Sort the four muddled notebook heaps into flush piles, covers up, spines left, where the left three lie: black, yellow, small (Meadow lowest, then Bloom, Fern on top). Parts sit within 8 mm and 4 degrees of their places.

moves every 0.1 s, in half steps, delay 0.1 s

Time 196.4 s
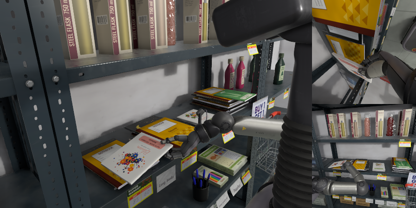C517 R503580412401485497485599500004t512536603i517551605m503555604r489556601e621577402

R499478497500500506500
hold
hold
hold
R508482531499514497500
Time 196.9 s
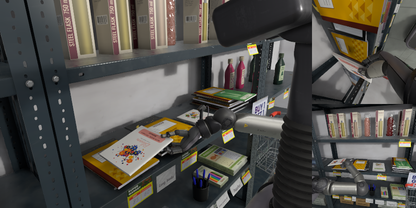C517 R503574412402480497480598500004t512536603i517551605m503555604r489556601e622577401

R518462566498530493500
R529442605499548487500
R537434623497558484500
R547438626497564486500
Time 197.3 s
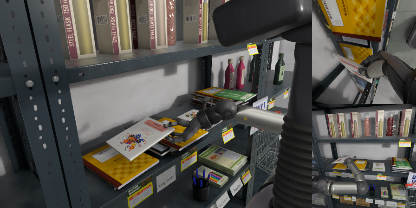C517 R506570422402484511484599502004t512536604i517551605m503555604r489556601e621576402

R555450621497566490500
R566468608498566495500
R571484595499564497500
R576492588500562500500
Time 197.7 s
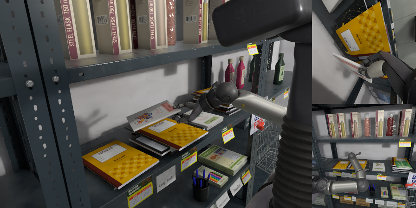C517 R517561446414491551493600504004t512536604i517551605m503555604r489556601e619573404

R577498584500562500500
R578498583500560500500
R579500581502560501500
R590508579503564503500
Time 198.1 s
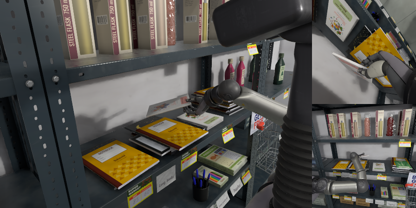C517 R531561462438492578495600506004t512536604i517551605m503555604r489556601e620573403

R607520574507568505500
R624538568513572505500
R632552558518570504500t503517492r501498500
R616562544516560504500e532528471
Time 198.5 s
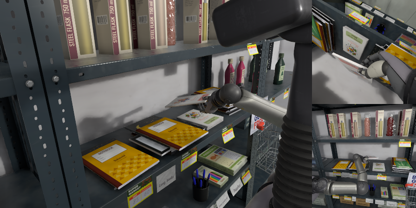C517 R552565475473487595496599513004t512536604i517551605m503555604r489556601e621576402

R591566530512544502500e529518473
R554566516504526501500e518512479
R525566507496512500500
R506566502485504499500
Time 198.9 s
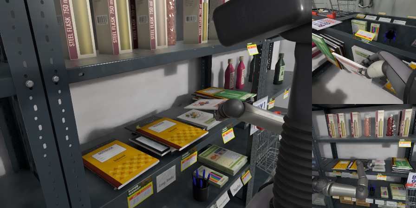C517 R567576480498481598499598519004t512536604i517551605m503555604r490556601e626580397

R499566502479500499500
R497556501479500499500
R497542501483500500500
R498524499489500500500
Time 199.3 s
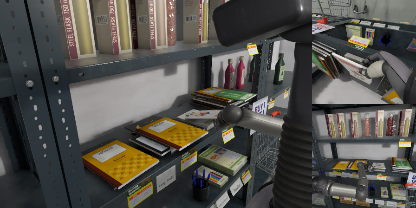C517 R568588481499492600500600508004t512536604i517551605m503554604r490556601e626580397

Rt503513495i500491497m500498499
Rt501504499i500497499m500499500r500499500
Rt500499500i500501500m500501500r500501500
Rt500498500i500502500m500502500r500503500
Rt500497500i500503500m500504500r500504500
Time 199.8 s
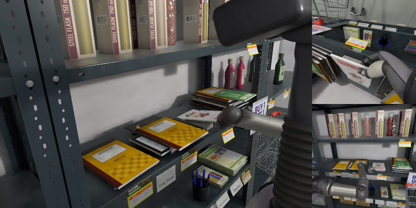C517 R568590481499496600500600504006t512535604i517553605m503555604r490556602e626580397

Rt500496500i500504500m500505500r500505500
Rt500487501i500508500m500508501r500506500
Ri500507500m500505501r500503500
Rt501490500i500506499m500502500r500499500
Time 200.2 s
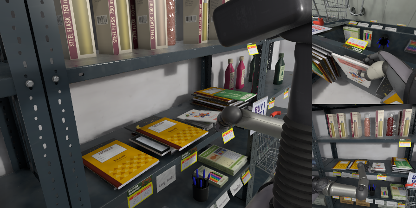C517 R568590481499496600499600504021t512527604i517560606m503562605r490562602e626580397

Rm501500500
Ri500498500r499497500
Ri500496500m500499500
R498500499498500499500m500498500r499497501
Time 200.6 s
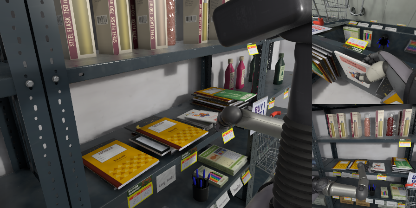C517 R568590481499496600500600504030t513520604i517562605m504563605r490561602e626580397

R498502499490500498500m500497500
R499506502477500498500m500497500
R500512506460500498500
R498516510445500499500r501499499
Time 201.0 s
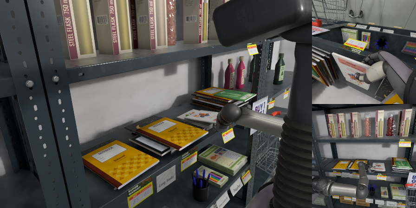C517 R568591482499504600500600496027t513520604i517559605m503560605r489560603e625579398

R498518512436500500500
R495518513434500499500r501500499
R496514509445500499500
R496510505458500499500
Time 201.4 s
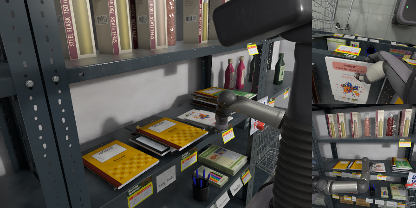C517 R568596484499540592501592460027t513520604i517559605m503559605r490560602e619575404

R498506493475500499500
R501502479
R501500464
R500498453
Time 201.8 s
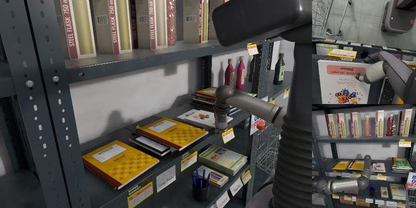C517 R568598482499553585501585447027t513520604i517559605m503559605r490560602e614572407

R501498451
R502498456
R500498470
hold
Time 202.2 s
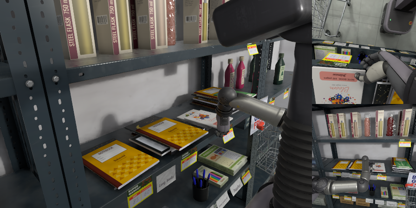C517 R568598475499553585501585447027t513520604i517559605m503559605r490560602e618574404

hold
R498500499
hold
R500498500500496500500
R506496500496478500500
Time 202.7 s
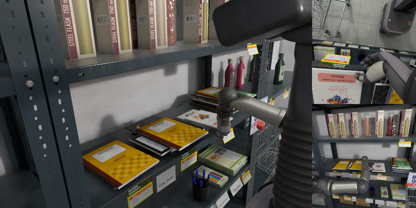C517 R568598473499553585501585447027t513520604i517559605m503559605r490560602e619575404

R515494501490456498500
R524492505484432496500
R529492507483414494500
R529490513482404491500
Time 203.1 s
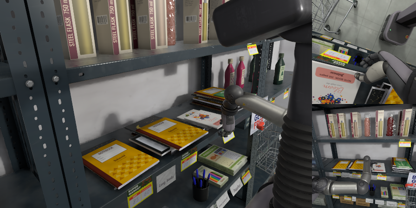C517 R570597474477558578517581444027t513520604i517559605m503559605r490560602e621576402

R530488522483402489500
R526482550486406486500
R519478575488414487500
R499482577493438489500
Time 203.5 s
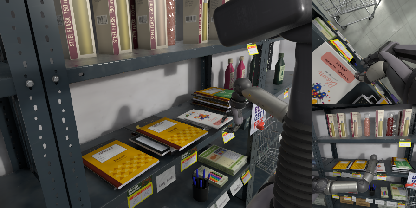C517 R574595479444568548551574456027t513520604i517559605m503559605r490560602e619574404

R479488561
R466494545
R460496538
R461498537
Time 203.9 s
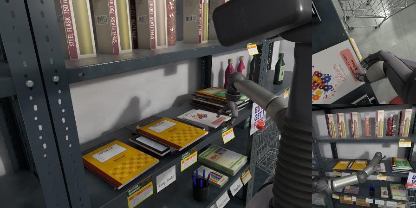C517 R572594488438571534562571466027t513520604i517559605m503559605r490560602e605566411

R464500533
R471500526500500500500
R479498516
R488498508i501499500
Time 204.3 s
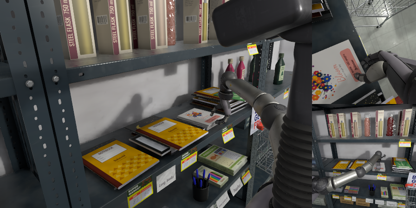C517 R566594494438571534562571466027t513520604i517559605m503559605r490560602e594563415

R495498502i501499501
R504492495
R512484485502502501500
R524466475511514517500
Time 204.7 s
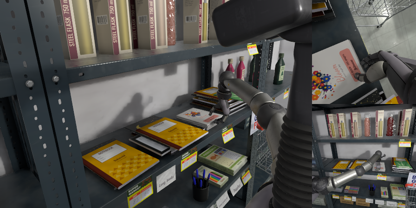C517 R565593495438571534562571466026t513520604i518559606m503559605r490560602e591562416

R537448465523526536500
R543434459536538552500
R540430455543544557500
R525448467533534542500
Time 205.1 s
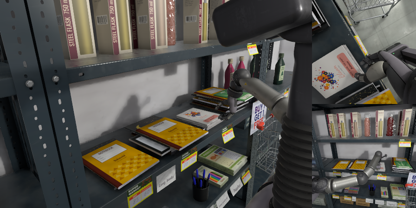C517 R570586491433556549545583468026t513520604i518559606m503559605r490560602e609567410

R510472480519518524500
hold
hold
hold
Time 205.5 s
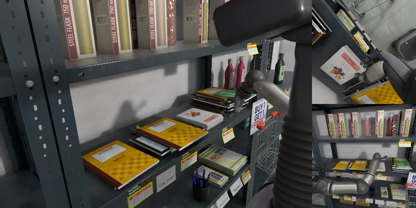C517 R573579488434534567524594476026t513520604i518559606m503559605r490560602e621575402

R472500462496500494500
R440502420493500491500
R407502373488500487500
R390504348486500486500
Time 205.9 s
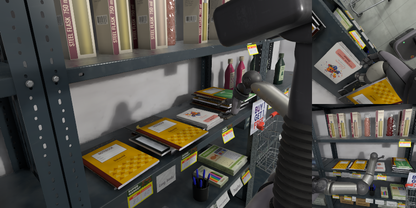C517 R569579483434537566526593474026t513520604i518559606m503559605r490560602e622575401

R382508336485500484500
R384512341485500484500
R404514368486500486500
R428516401489500489500
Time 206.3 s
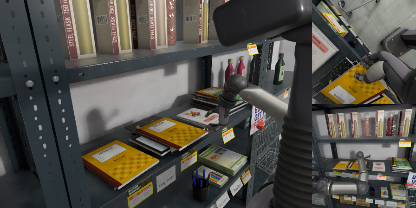C517 R548581454439548563534588466026t513520604i518559606m503559605r490560602e621575402

R458512441
hold
R493500491498498499500
hold
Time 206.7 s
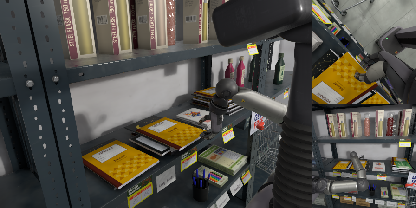C517 R541583444441553561537585463026t513520604i518559606m503559605r490560602e618572404

hold
R498518499
R498538499
R498554499
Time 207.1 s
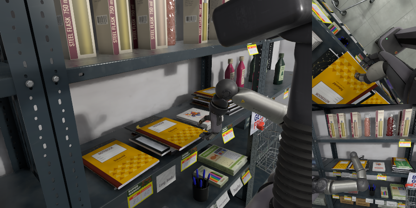C517 R541585444440553560537585463026t513520604i518558606m503559605r490560602e618572404

R498552499
R498536499
hold
hold
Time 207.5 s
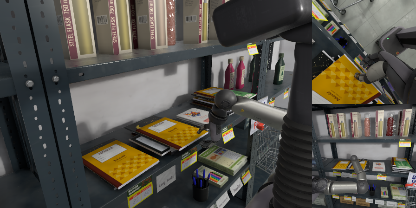C517 R541593444440553560537585463026t513520604i518559606m503559605r490560602e620575403

hold
hold
R490500509
R480500518
R471500527
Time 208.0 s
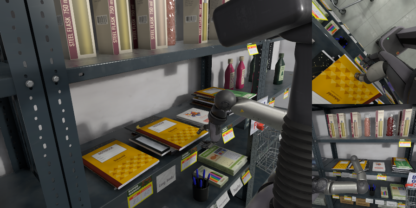C517 R540593445440553560537585463026t513520604i518559606m503559605r490560602e620575403

R465498530
R469498527
R475498521501500503500
R488492508512500513500
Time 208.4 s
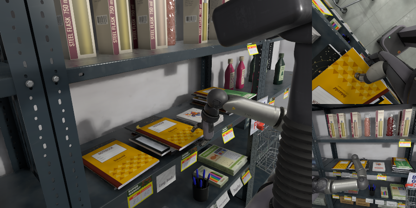C517 R535593450440553560538585462026t513520604i518558606m503559605r490560602e616571406

R500488500528500528500
R510480491546500547500
R513474488559500560500i499500499
R512472485559500560500i499500499
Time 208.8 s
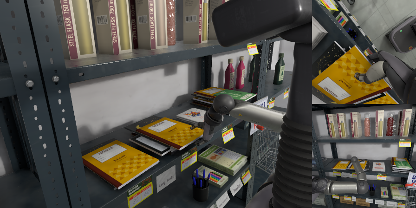C517 R535591451433530568521595479027t513520604i518559606m503559605r490560602e620575403

R507476486548500548500t500503500i499498499r500496500
R502484488531498531500t500504500i500500501
R500490494i500501500r500496500
R499496497t500503500r500501500
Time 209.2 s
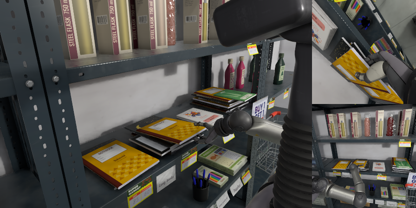C517 R536586449430493571495600505024t513523604i517559606m503559605r490558602e630587391

Rt500503500
hold
Rt500503500
Rm500500501
Rt500502500m501500500
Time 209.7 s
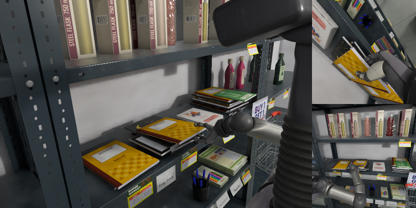C517 R536586449430491570494600506022t513526604i517561605m503560605r490559602e631588389

Rt500502500m500499500
Rt499502500
Rt499502500
Rt500502500
Rt500502500
Rt500501500
Rt501506498i500496499m500497499r500499500
Rt502517493i500489498m500493498r500497499
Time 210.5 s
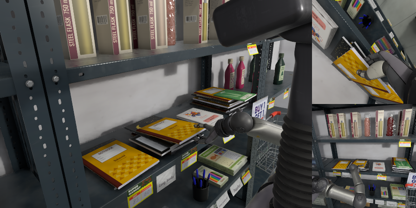C517 R536586449430491570494600506017t513531604i517561605m503560606r490560602e631588389

Rt504528484i500482494m500489496r500495499
Rt504525484i500482494m501490496r500495499
Rt503523486i499482494m501490497
Rr500496499
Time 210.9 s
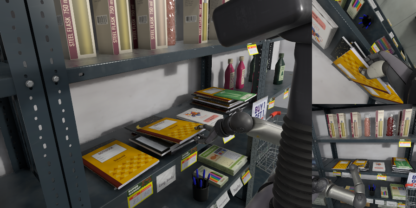C517 R536586449430492570494600506004t514540601i518556604m504557604r490557602e631588390

Rm500490497
Rt504524485i500482494
Rm500490496
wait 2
R498494499t503526484i499482493
R499478497506500507500
R501458498511500511500
